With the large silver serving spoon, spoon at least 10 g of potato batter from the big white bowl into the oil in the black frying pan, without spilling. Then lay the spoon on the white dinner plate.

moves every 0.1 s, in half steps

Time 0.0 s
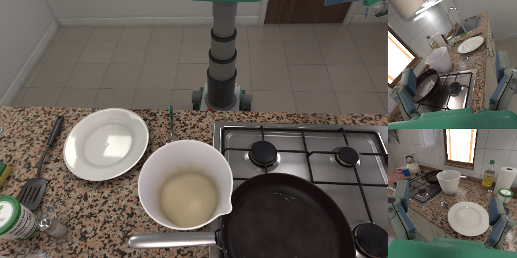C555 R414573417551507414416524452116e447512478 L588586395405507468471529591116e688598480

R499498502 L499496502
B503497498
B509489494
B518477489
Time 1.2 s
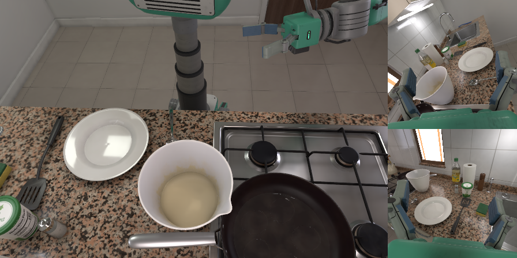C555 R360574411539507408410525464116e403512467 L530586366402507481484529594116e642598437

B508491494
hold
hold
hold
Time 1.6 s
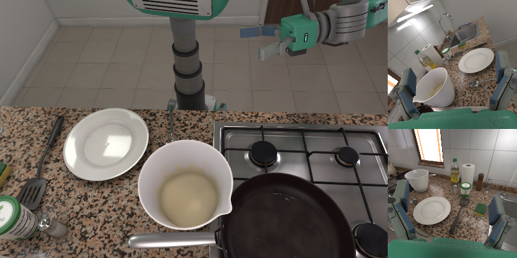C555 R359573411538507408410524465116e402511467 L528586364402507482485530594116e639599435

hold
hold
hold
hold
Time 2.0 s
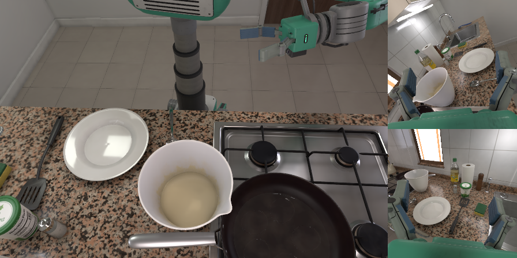C555 R359573411538507408410524465116e400512467 L528586364402507482485529594116e638598434

L496496506
hold
hold
hold
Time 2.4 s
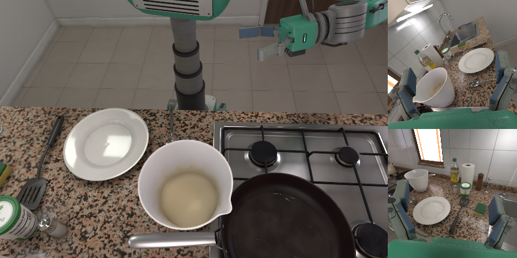C555 R359573411538507408410524465116e400512467 L528586364402507482485529594116e638598434

hold
Re501500497 Le498508496
hold
Le496510495
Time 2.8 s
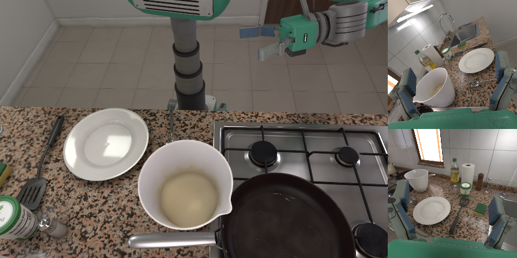C555 R359573411538507408410524465116e400512467 L528586364402507482485529594116e638600434

hold
Le495510493
hold
Le495514493
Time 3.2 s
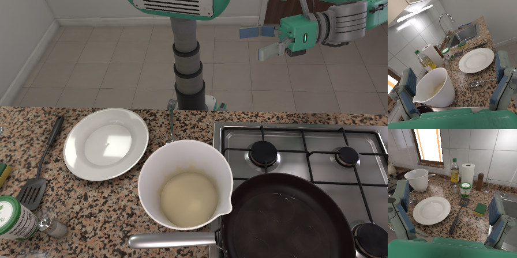C555 R359573411538507408410524465116e400512467 L528586364402507482485529594116e638602433

L496498502500498500460
L493500499502496499460
L487512495506490498460
L477520488507484497500
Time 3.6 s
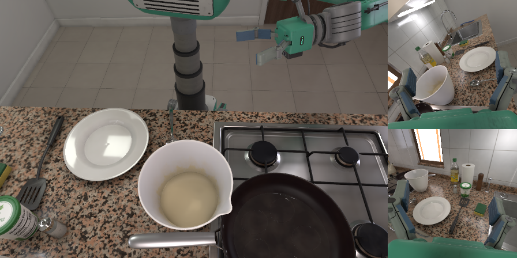C555 R359573411538507408410524465116e400511466 L526588362403508477480527594113e638603433

L472528481510478498500
R497498503 L467534479514472496460
L467534479514470496460
L474524485510478498464
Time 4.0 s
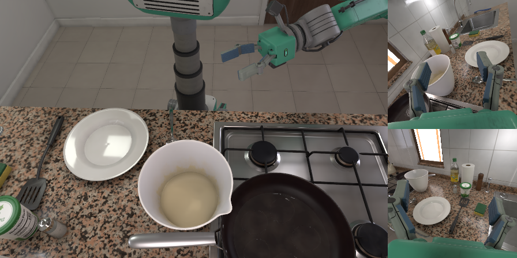C555 R359573411538507408410524465116e400511466 L520595358409513461464520591076e637595430

L479512496506488499500
L471506508504498500500e487440480
L479508502504494500500
L499510487503484497500e478390494
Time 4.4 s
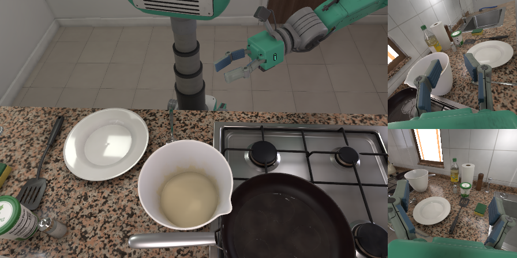C555 R359573411538507408410524465116e400512467 L515598356412514455457516589040e634581426

L500514489505484496500e477418492
L488524488509480496500e457404475
L470536487512474497500
L460544487515468496500
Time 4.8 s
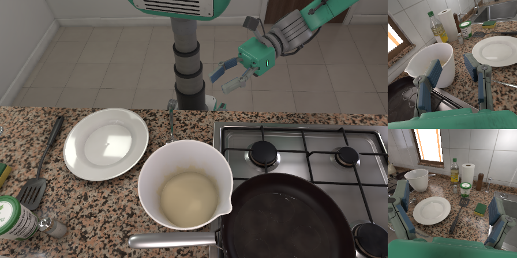C555 R359573411538507408410524465116e400512467 L512605353421520442443510582040e624558421

L456548488515466496500e381396425
L457548492516466496500
L461550495516466496500
L462548499516466497500
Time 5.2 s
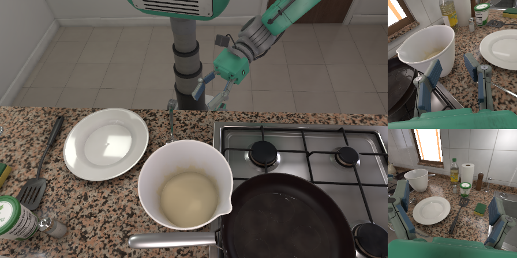C555 R359573411538507408410525465116e400512467 L503617351439531427424503565040e597540405

L462550503516466497500
L463550505515466496500e370486449
L465550509515468496500e373494457
L464550513515468496500e380504464
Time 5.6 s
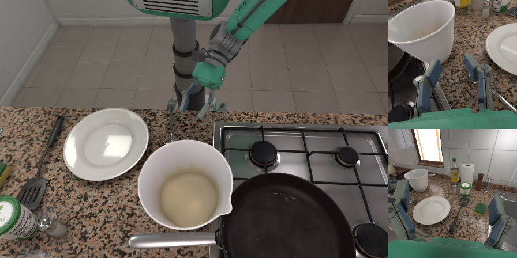C555 R359573411538507408410525465116e400512467 L494628352459542419411499545040e570537394

L468550516515466496500e385514471
L469552520516466497500e394520476
L470550521516466497500
L472550525515466496500
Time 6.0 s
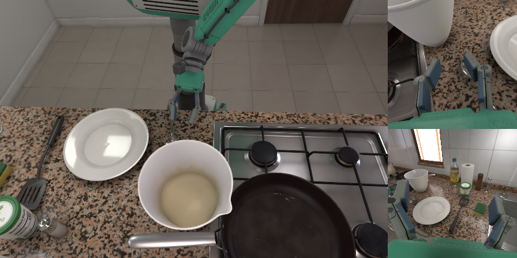C555 R358573411538507408410525465116e400512467 L487640356481552417402498520040e546541388

L472550527515468496500
L472550531516470497500
L472552536514472498500
L473552538512476497500
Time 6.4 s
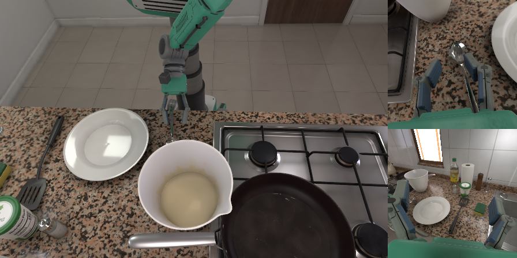C555 R358573411538507408410525465116e400512467 L480652363501562421400499498040e529550386

L476548534508484499500
L481538528504490500500
L487526521e466524502
L495514513
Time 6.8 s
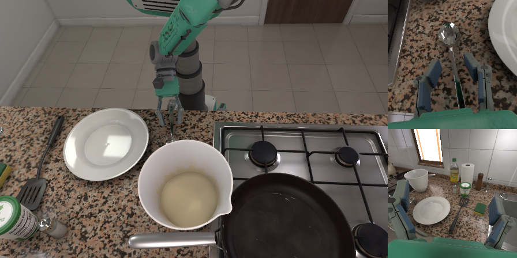C555 R358573411538507408410525465116e401512467 L476660368507564423400500491040e519558385

L499504507
hold
hold
hold
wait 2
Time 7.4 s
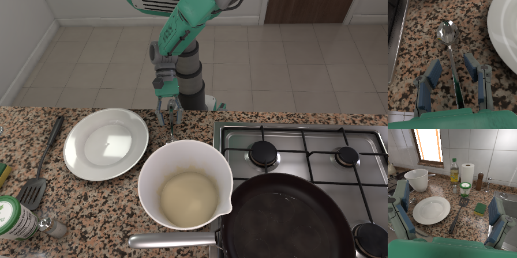C555 R358573411538507408410525465116e401512467 L476661368506564423400500491040e518559385

L505494502
hold
hold
hold
L501500502
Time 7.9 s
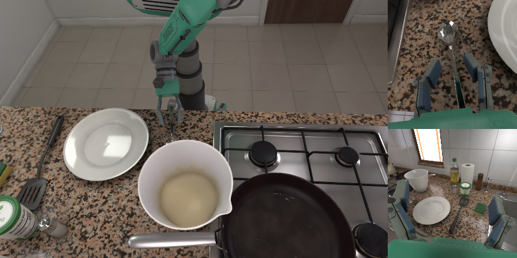C555 R358573411538507408410525465116e401512467 L476660368506564423400500492040e518558385

L501504502
L503508503500498500500
L503508503
L502508504500498500500
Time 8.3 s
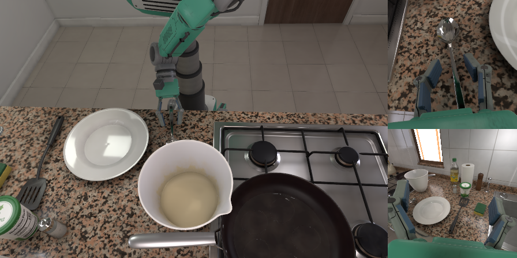C555 R358573411538507408410525465116e401512467 L476662369507564424400500491040e517560385

L502508504
L503510501
L504510500
L503508501
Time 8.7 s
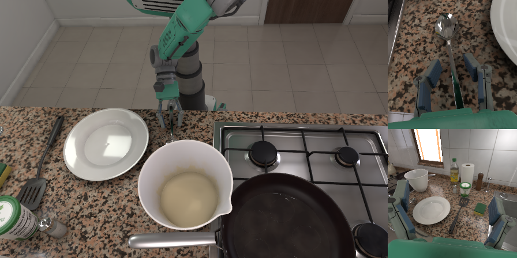C555 R358573411538507408410525465116e401512467 L476665369508564424400500490040e516562384

L503508501
L503508501
L503508501
L503498501
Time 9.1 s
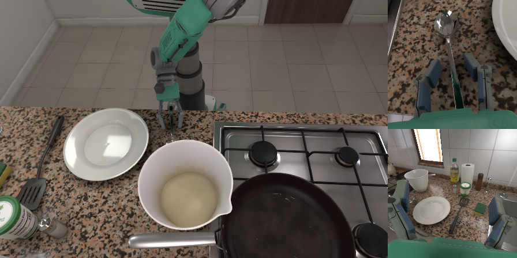C555 R358573411538507408410525465116e401512467 L476666369508564423401500490040e515564384

hold
hold
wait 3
L501498502500500500490
L501498502500500500490
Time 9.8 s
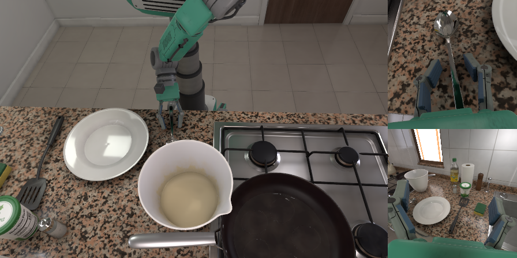C555 R358573411538507408410525465116e401512467 L476666369508564424400500490040e516563384

L501496502500500500460
hold
hold
hold
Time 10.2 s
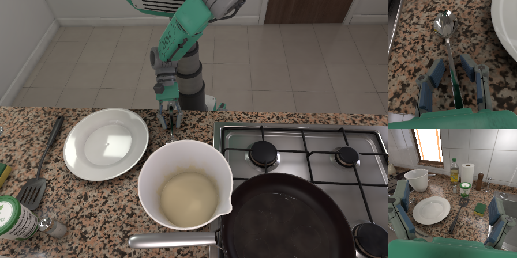C555 R358573411538507408410525465116e401512467 L476666369508564424400500490030e515563384

hold
hold
hold
hold
L503496501
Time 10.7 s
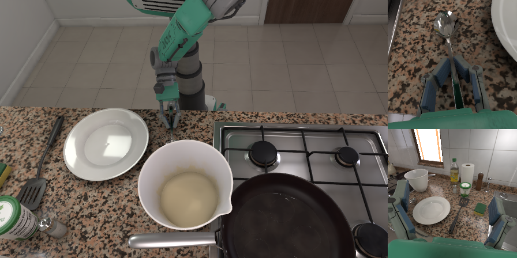C555 R358573411538507408410525465116e401512467 L476666369508564424400500490008e515563384

L503486501502502499500
L501472502503502501500
L501452502504504500500
L501434502506506499500
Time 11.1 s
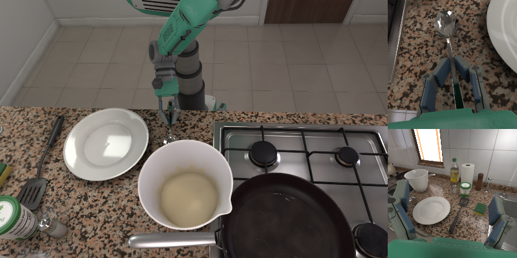C555 R358573411538507408410525465116e401512467 L475659369506566425400501493008e519559385

L502416499509508501500
L504404498511510500500
L506400493511510500500
L506400489511510500500
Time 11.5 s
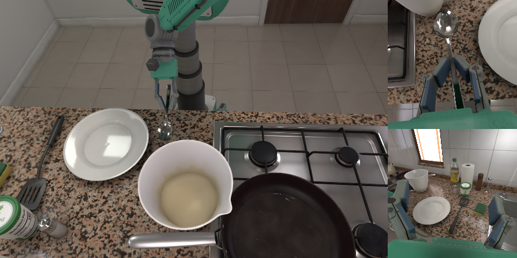C555 R358573411538507408410525465116e401512467 L476638368501572431400501500008e534543389

L509402481511510500500
L515404474510510498500
L519410464510510498500
L524420455511510500500
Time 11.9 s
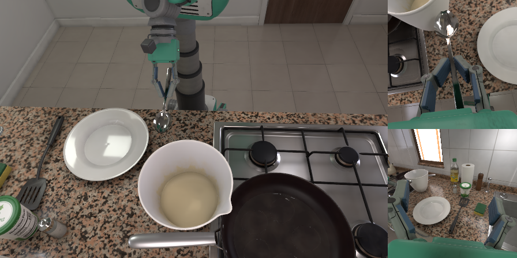C555 R358573411538507408410525465116e401512467 L479619361496578438400502508008e552534394

L530430444511510500500
L536440432511510500500
L541456424511510500500
L544468420510510498500
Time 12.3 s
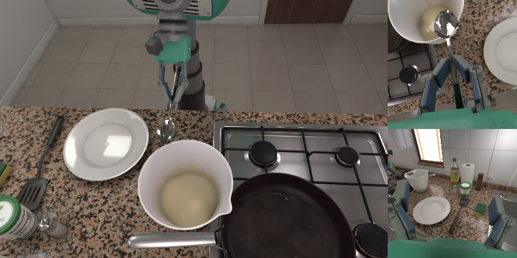C555 R358573411538507408410525465116e400512467 L486607345492584446401501516008e568536394

L545480418510510498500
L544488420510510498500
L539494429508510499500
L532498443506508499500
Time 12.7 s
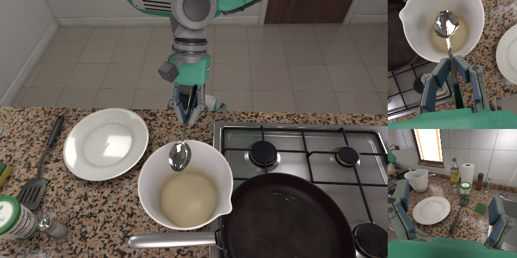C555 R358573411538507408410525465116e400512467 L494606330490588453402501522008e576543391

L523498462
L515496478500502500500
L508496492500502500500
hold
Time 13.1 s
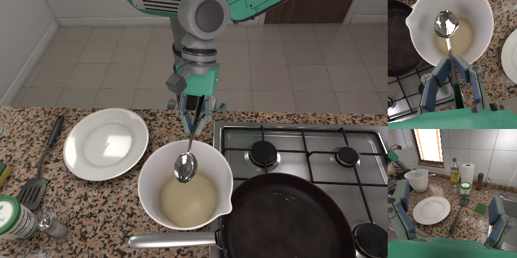C555 R359573411538507408410525465116e400512467 L498606324488588455403500525008e577545390

hold
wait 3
L499496503
hold
L500496504
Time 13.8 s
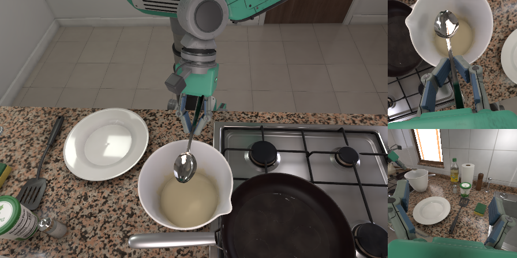C555 R359573411538507408410525465116e400512467 L497606324489588455403500525008e577545390

hold
hold
L501504497504500498500
L499516494512500497500
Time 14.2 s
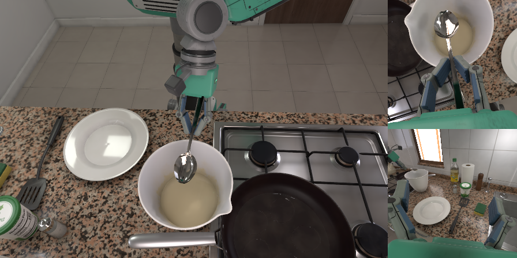C555 R359573411538507408410525465116e400512467 L497607323489590457403500525008e577546389

L496532486520500496500
L494542481527500493500
L494550476533500490500
L494552476534500492500
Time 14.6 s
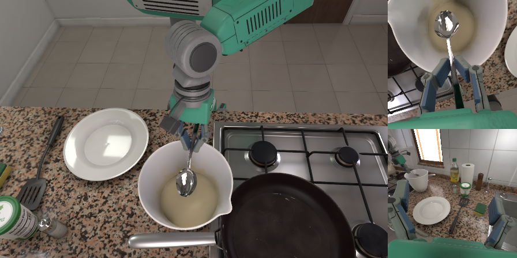C555 R359573411538507408410525465116e400512467 L496618318495597478403500525008e568552383

L492554477534500492500
L494554476531500491500
L495556478527500493500
L495554483522500495500
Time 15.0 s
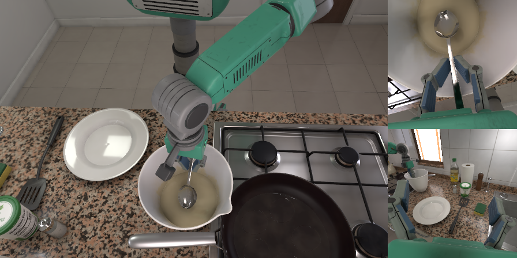C555 R358573411538507408410525465116e400512467 L495630313500600502403500525008e553565376

L496554485514500496500
L499550487506500498500
L501536491502500499500
L500520496502500499500
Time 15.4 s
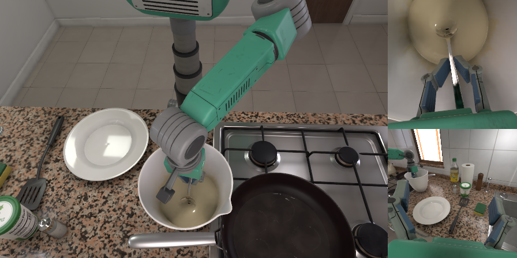C555 R358573411538507408410525465116e400512467 L494640310502600507403500525008e545575373

L500508500
hold
hold
hold
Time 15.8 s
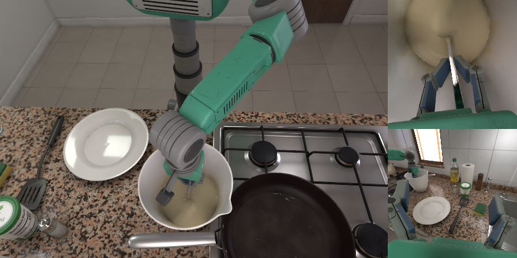C555 R358573411538507408410525465116e400512467 L493641310502600508403500525008e544576373

hold
hold
L505496502
hold
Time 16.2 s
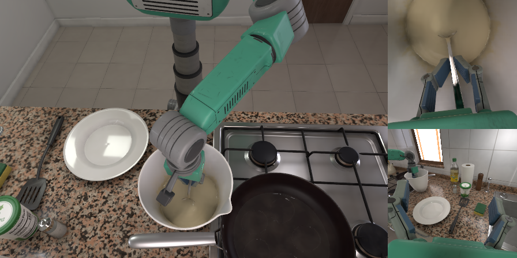C555 R358573411538507408410525465116e400512467 L494641310502600508403500525008e544576373

hold
hold
hold
hold
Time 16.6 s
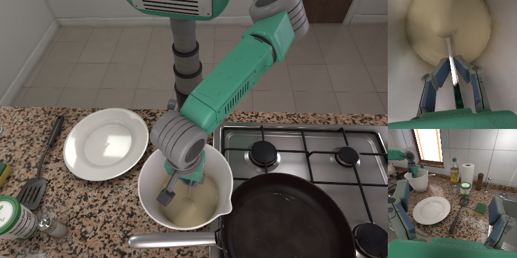C555 R358573411538507408410525465116e400512467 L494641310502600508403500525008e544576373

L501490502494500502500
L501484502488500503500
L503474501478500505500
L503464501471500508500
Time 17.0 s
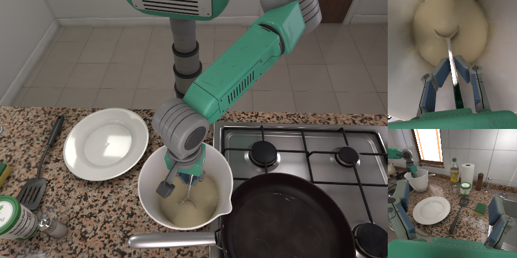C555 R358573411538507408410525465116e400512467 L494638309499600496403501525008e549572374

L503460503467500510500
L502460504465500509500
L502462504463500509500
L502466506463500511500
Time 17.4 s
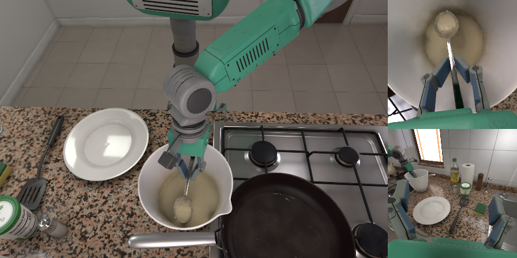C555 R358573411538507408410525465116e400512467 L494630309493595469403501525008e561561378

L502468506463500511500
L502470504465500509500
L501470502465500509500
L503470501465500509500
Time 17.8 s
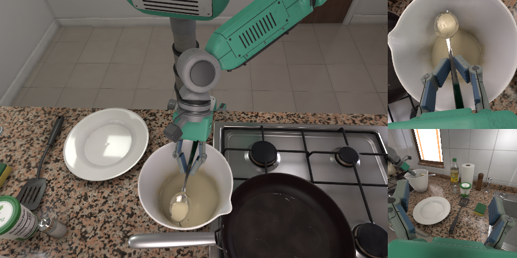C555 R359573411538507408410525465116e400512467 L494625310487584447403500525008e569553383

L504460500465500509500
L509450501466500508500
L530448500473500507500
L556454498481500506500
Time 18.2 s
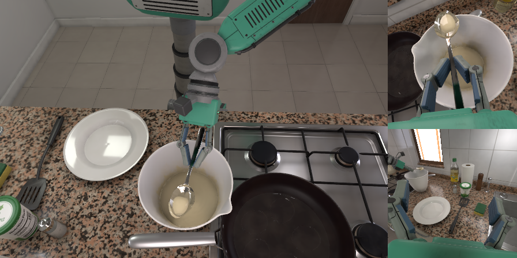C555 R358573411538507408410525465116e400512467 L498615309482567428403500525008e576548388

L582472498
L601492496
L606510494
L602518494501496502500
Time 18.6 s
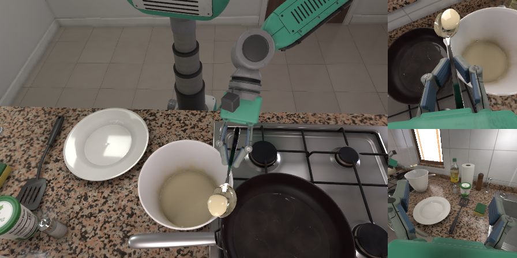C555 R359573411538507408410525465116e400512467 L516614308481565426403500525008e593550394

L596528496506492508500
L590536496508488514500
L583544495512482519500
L576550496516478522500
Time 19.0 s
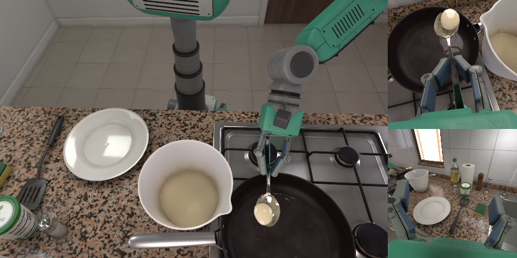C555 R359573411538507408410524465116e400512467 L539624306481568430402486513008e607559399

L566548496517476523500
L554544499515478526500
L537530500516482528500
L517516499517486530500
